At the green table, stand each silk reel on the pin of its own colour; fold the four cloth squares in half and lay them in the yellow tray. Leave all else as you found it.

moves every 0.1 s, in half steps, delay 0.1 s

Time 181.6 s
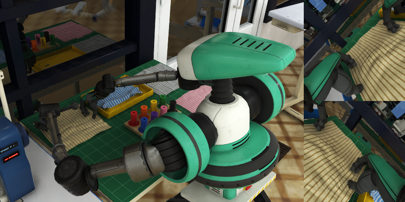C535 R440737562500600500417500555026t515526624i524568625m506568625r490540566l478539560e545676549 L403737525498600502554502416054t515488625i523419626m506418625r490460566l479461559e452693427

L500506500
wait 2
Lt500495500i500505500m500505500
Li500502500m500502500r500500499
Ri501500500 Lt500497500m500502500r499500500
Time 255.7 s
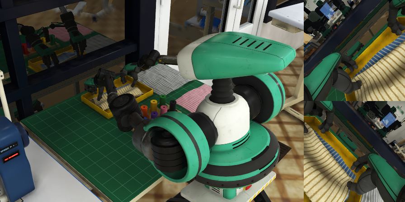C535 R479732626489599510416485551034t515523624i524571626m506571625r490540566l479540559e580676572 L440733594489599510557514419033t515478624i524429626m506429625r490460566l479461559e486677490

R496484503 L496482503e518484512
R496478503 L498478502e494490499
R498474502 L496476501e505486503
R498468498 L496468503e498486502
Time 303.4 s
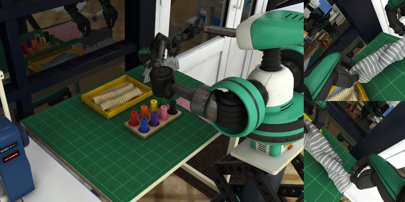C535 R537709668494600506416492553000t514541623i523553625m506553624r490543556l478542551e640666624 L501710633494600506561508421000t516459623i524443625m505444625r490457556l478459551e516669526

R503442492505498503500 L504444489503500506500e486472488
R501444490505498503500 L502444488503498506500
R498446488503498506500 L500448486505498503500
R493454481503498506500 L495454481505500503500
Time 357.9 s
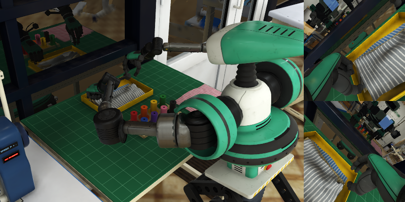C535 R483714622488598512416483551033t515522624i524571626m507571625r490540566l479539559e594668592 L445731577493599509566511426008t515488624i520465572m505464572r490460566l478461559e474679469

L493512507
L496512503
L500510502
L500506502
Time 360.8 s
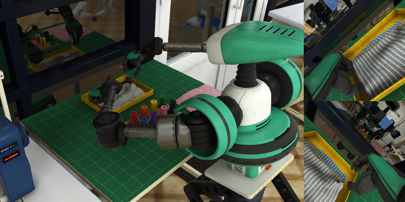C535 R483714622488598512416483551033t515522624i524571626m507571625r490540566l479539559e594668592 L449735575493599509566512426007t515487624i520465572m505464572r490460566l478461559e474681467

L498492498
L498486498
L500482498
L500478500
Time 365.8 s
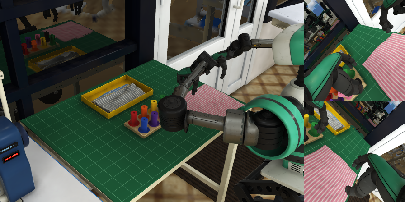C535 R586707610498600501418498557057t515510624i524583626m507583625r490540566l479539559e689663598 L549707576498600502554503416057t515489624i524417625m506417625r490460566l478461559e524670478

B481478500
B487484500
B492490500
hold
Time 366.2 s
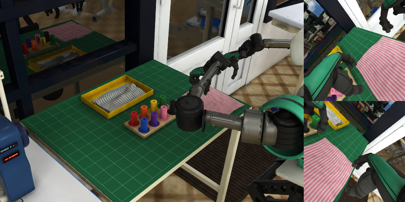C535 R598707611498600501418498557057t515510624i524583626m507583625r490540566l479539559e704663599 L561707577498600502554503416057t515489624i524417625m506417625r490460566l478461559e539670479

hold
hold
hold
hold
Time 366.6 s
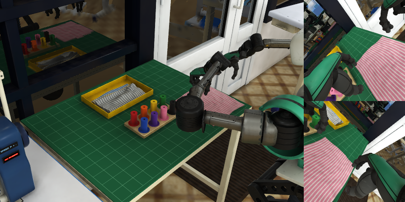C535 R597707611499600501418498557057t515510624i524583626m507583625r490540566l479539559e704663599 L561707577499600502554503416057t515489624i524417625m506417625r490460566l478461559e539670479

R502504500 L502504500
R500512500 L500512500
R500522500 L500522500
R502530500 L502530500
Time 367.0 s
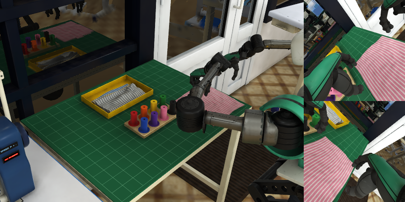C535 R597708611498600501418498557057t515510624i524583626m507583625r490540566l479539559e704663599 L561709577498600502554503416057t515489624i524417625m506417625r490460566l478461559e539671478

R502542500 L504540499
R502550500 L502548500
R502558500 L502558500
R502562500 L502562502
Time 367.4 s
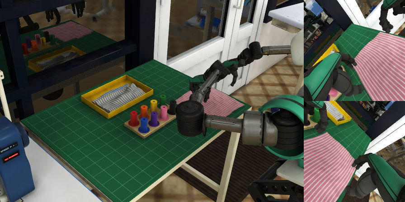C535 R598720611499600501418498557057t515510624i524583626m507583625r490540566l479539559e704667599 L561720577498600502554503416057t515489624i524417625m506417625r490460566l478461559e539676478

R502560500502500502500 L502558502500498500500e504520499
R504554499 L504552499e504516499
R502542500 L502542500
R502534500 L502534500
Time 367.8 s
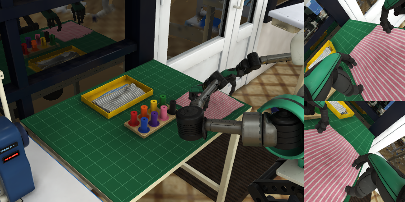C535 R598730611498600502418497557057t515510624i524583626m507583625r490540566l479539559e704670599 L562731577498600502554502416057t515489624i524417625m506417625r490460566l478461559e540680478

R502524500 L502524500
R502516500 L502516500
R500508500 L500508500
hold
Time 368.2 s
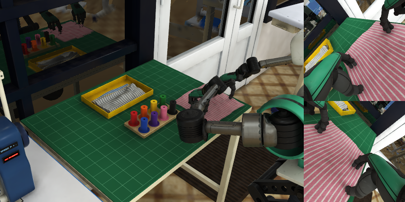C535 R598736611498600502418497557057t515510624i524583626m507583625r490540566l479539559e703672599 L562736577498600502554502416057t515489624i524417625m506417625r490460566l478461559e541683478

hold
hold
hold
R500498500
R500496500
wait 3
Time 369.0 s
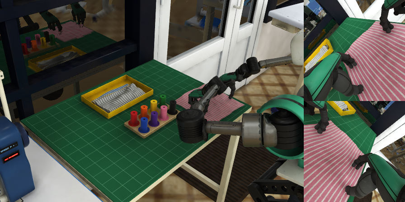C535 R598735611498600502418497557057t515510624i524583626m507583625r490540566l479539559e703672599 L562736577498600502554502416057t515489624i524417625m506417625r490460566l478461559e541683478

R500504500 L502504500
R500508500 L502506500
R500508498 L500506500
R500506500 L500506500
hold
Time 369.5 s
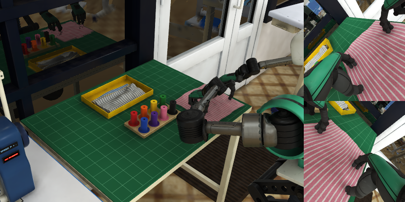C535 R598737611498600502418497557057t515510624i524583626m507583625r490540566l479539559e703672599 L562737577498600502554503416057t515489624i524417625m506417625r490460566l478461559e541683478

L500500500
R500502500 L498500500
R498502502t500501501 L498500502
R496502503 L496500503
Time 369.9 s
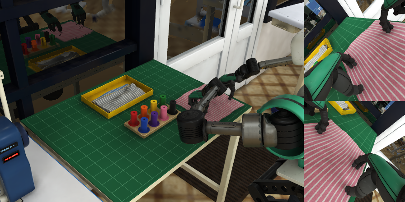C535 R598737611498600502418497557058t515510624i524583626m507583625r490540566l479539559e703672599 L562737577498600502554502416057t515490624i524417625m506417625r490460566l478461559e541683478

R497502505 L497500505
R497502505 L497500505
R497502505 L497500505t500499500
R497502505t500505500 L497500505
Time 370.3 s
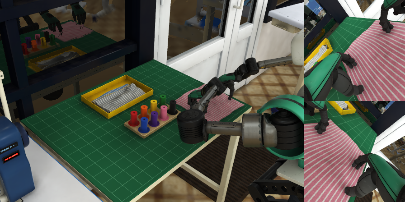C535 R597736612498600502418498557061t516507625i524583626m507583625r490540566l479539559e702672599 L561737578498600502554502416058t515490624i524417625m506417625r490460566l478461559e541683479

R495502505 L497500505
Rt499506499 L497500505
R497502505t499507499 L497500505
Rt499507499 Lt500498500
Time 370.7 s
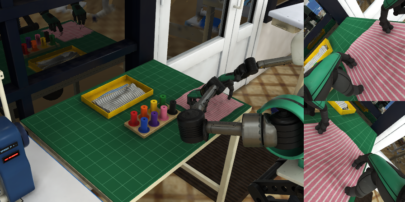C535 R597737612498600502418498557059t515509624i524583626m507583625r490540566l479539559e702672599 L561737579498600502554502416058t515490624i524417625m506417625r490460566l478461559e542683479

R498502502
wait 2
Rt500504500 Lt500501500
hold
L498500500
hold
Rt500504501 L498502500
hold
Lt499500500
hold
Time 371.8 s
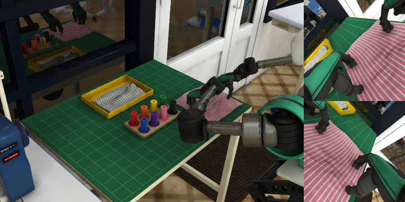C535 R596736613498600502418497557056t515511625i524583626m507583625r490540566l479539559e701672599 L560737579498600502555502416057t516489624i524417625m506417625r490460566l478461559e542683479

Rt500503500 L500500500
L502496498
L503496495
L507496491
L509500491
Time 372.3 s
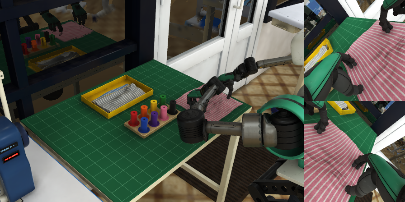C535 R596736613498600502418497557057t515511625i524583626m507583625r490540566l479539559e701672599 L561737578498600502555503416057t515489624i524417625m506417625r490460566l478461559e541683479

Rt500503499 L507502495
hold
L500502500
Rt501503500
L498500502
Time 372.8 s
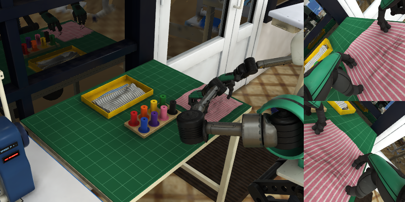C535 R596737613498600502418497557057t515511624i524583626m507583625r490540566l479539559e701672599 L562737577498600502554503416057t515489624i524417625m506417625r490460566l478461559e541684478

L496500503
L497500505
hold
L499500504
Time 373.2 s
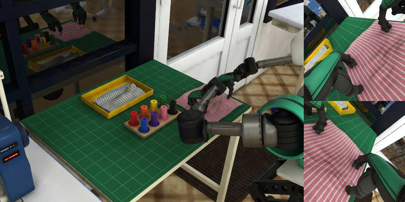C535 R596737613498600502418497557057t515511624i524583626m507583625r490540566l479539559e701672599 L561737578498600502555502416057t515489624i524417625m506417625r490460566l478461559e541684478

L497500505
hold
Rt500502500 L498500502
hold
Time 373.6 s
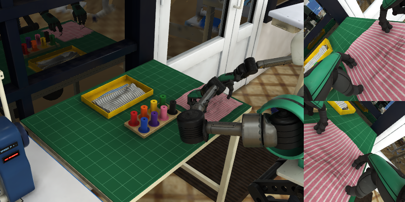C535 R596737613498600502418497557057t515511624i524583626m507583625r490540566l479539559e701672599 L561737579498600502554502416057t515489624i524417625m506417625r490460566l478461559e542684479

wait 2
L500500498
hold
L500502498
Rt500502501
L500502502
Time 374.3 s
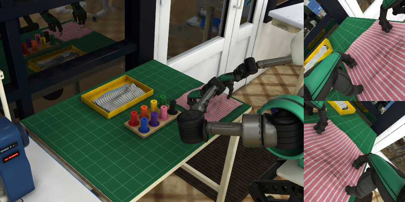C535 R596737613498600502418497557057t515511624i524583626m507583625r490540566l479539559e701672599 L561737578498600502554503416057t515489624i524417625m506417625r490460566l478461559e541684478

L498502502
L498502502
L496502503t501500500
L497502505
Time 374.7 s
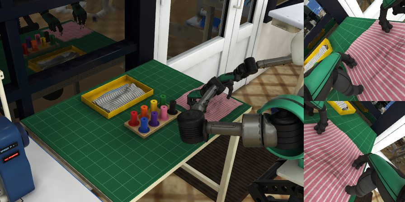C535 R596736613498600502418497557057t515511625i524583626m507583625r490540566l479539559e701672599 L561737579498600502554502416058t515490624i524417625m506417625r490460566l478461559e542684479

Rt501502499 L497502505t501499500e498494502
Lt501498500
Lt501496500
hold
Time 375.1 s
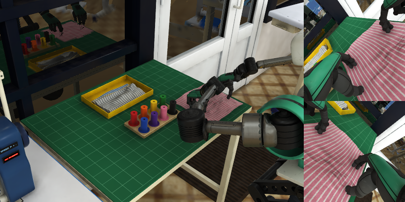C535 R596737613498600502418497557057t515511624i524583626m507583625r490540566l479539559e701672599 L560737579499600502554502416059t515491624i524417625m506417625r490460566l478461559e541683479

Lt501495500
Lt501495500
L498500500t501494500
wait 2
L498500502t501496500
Rt500502501
L497500505
Lt500498500
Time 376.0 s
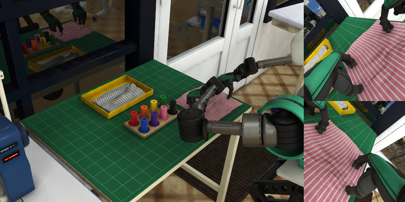C535 R596737613498600502418497557057t515511624i524583626m507583625r490540566l479539559e701672599 L560737579498600502554502416056t516488624i524417625m506417625r490460566l478461559e541683479

L498500502
L498500502
Rt501501500 Lt499500500
L498500502
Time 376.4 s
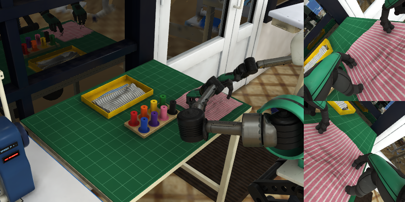C535 R596736613498600502418497557057t515511625i524583626m507583625r490540566l479539559e701672599 L560737580498600502554502416055t516487624i524417625m506417625r490460566l478461559e542683479

hold
Rt500501499 Lt500501500
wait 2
R498502500 L498500502t499501500
hold
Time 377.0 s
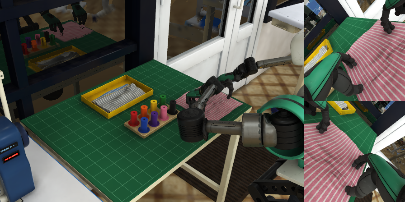C535 R596737613498600502418497557058t515510624i524583626m507583625r490540566l479539559e701672599 L559737580498600502554502416056t515488624i524417625m506417625r490460566l478461559e542683480

R498502502 L498500502t499501500
R496502503t501503500 L498500502
R496502503 L498500502t500501500
R496502503 L496500503
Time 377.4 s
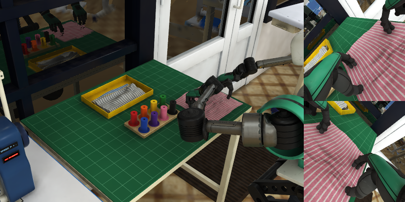C535 R596737613498600502418497557059t515509624i524583626m507583625r490540566l479539559e701673599 L559737580498600502554502416057t515490624i524417625m506417625r490460566l478461559e542683480

Rt501505501 L497500505
R497502505
R497502505t501506501 L498500502
R497502505 L498500502
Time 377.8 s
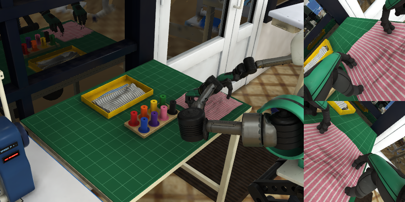C535 R595737614498600502418498557060t515507625i524583626m507583625r490540566l479539559e700673600 L559737581498600502554503416058t515490624i524417625m506417625r490460566l478461559e542683480

Rt500508500 Lt500499500
Rt500508500
Rt500508499
Rt500508499
Rt500507499
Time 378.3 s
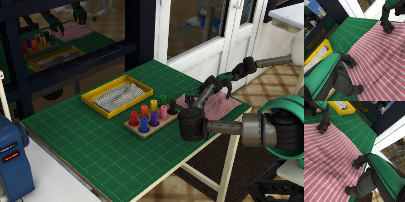C535 R595736614498600502418498557057t515511624i524583626m507583625r490540566l479539559e700673600 L558737581498600502554503416057t515490624i524417625m506417625r490460566l478461559e542683480

Rt500506500
Rt500505500
Rt500504500
L500498500
Rt500503500 L500496500
L501494496
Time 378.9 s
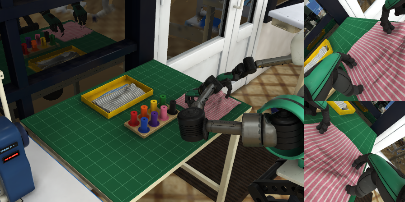C535 R595737614498600502418497557055t515513624i524583626m507583625r490540566l479539559e700673600 L558737581498600502554503416057t515489624i524417625m506417625r490460566l478461559e542683480

Rt500502500 L506496485
L509498480
L509502478
Rt499502500 L508504485
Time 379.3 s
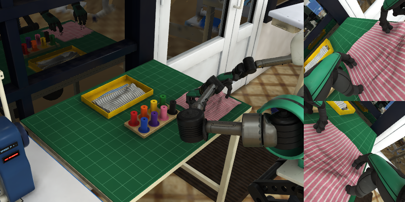C535 R595737614498600502418497557055t515512624i524583626m507583625r490540566l479539559e700673600 L560736579498600502555503416057t515489624i524417625m506417625r490460566l478461559e541683478

Rt499501500 L505506493
hold
L498502502
Rt500501500 L498502502
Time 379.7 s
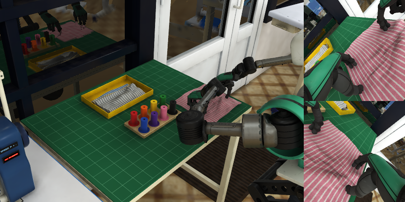C535 R595737614498600502418497557056t515512624i524583626m507583625r490540566l479539559e700673600 L561737577498600502554503416057t515489624i524417625m506417625r490460566l478461559e541683477

L498502502
Rt499500500 L496500503
L496500503
L496500503
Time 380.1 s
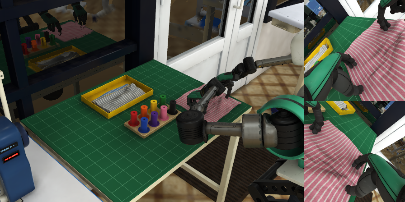C535 R595736614498600502418497557056t515512624i524583626m507583625r490540566l479539559e700673600 L560737577498600502554502416058t515490624i524417625m506417625r490460566l478461559e541683477

Rt499499500 L499500504
L497500505
hold
L498500502t500498500
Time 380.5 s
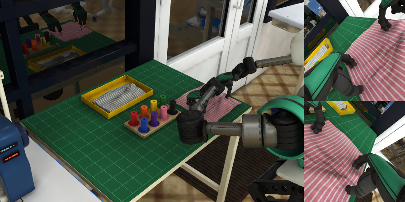C535 R595736614498600502418497557056t515512624i524583626m507583625r490540566l479539559e700673600 L560737578498600502555502416058t515490624i524417625m506417625r490460566l478461559e541683478

L496500503
Rt499499500
Rt499498500
hold
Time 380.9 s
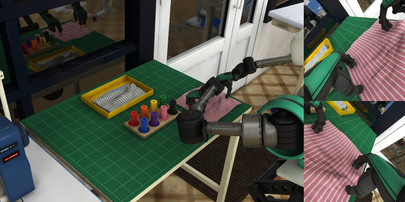C535 R595736614498600502418497557056t515511624i524583626m507583625r490540566l479539559e700673600 L559737578498600502554502416058t515490624i524417625m506417625r490460566l478461559e541683478

hold
L500502502t500498500
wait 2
L498502502
Rt499497501
L496502503
L497502505
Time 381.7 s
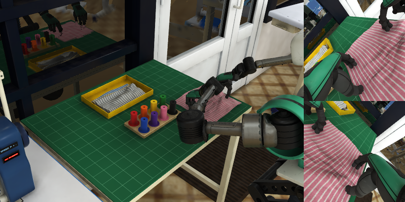C535 R595736614498600502418497557056t515512625i524583626m507583625r490540566l479539559e700673600 L559737578498600502554502416058t515491624i524417625m506417625r490460566l478461559e541683478

L497502505t500496500
Rt500497499
Rt500496499 L498502502t500495500
L497502505
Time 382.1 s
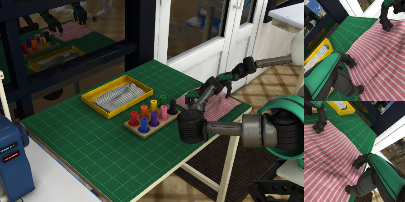C535 R595736614498600502418497557056t515512625i524583626m507583625r490540566l479539559e700673600 L559737579498600502554502416059t515491624i524417625m506417625r490460566l478461559e541683478

Lt500494500
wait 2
Lt500494500
Rt499496500
hold
L498502502
R500502500
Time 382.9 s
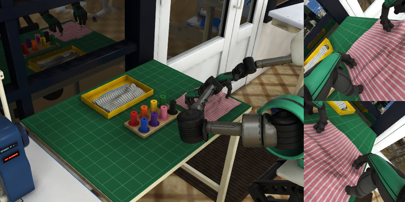C535 R595736614498600502418497557057t515511624i524583626m507583625r490540566l479539559e700673600 L558737579498600501554502416057t515489624i524417625m506417625r490460566l478461559e541683479

L497502505
R498502502 Lt501495500
L496502503
R498502502 L497502505
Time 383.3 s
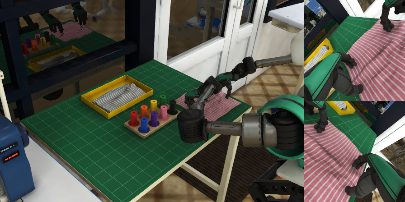C535 R595737614498600502418497557058t515509624i524583626m507583625r490540566l479539559e700673600 L558737580498600501554502416057t515489625i524417625m506417625r490460566l478461559e542683479

R498502502t499498500 L497502505
R496502503t499499500 L497502505
hold
R499502504t500501500 L497502505
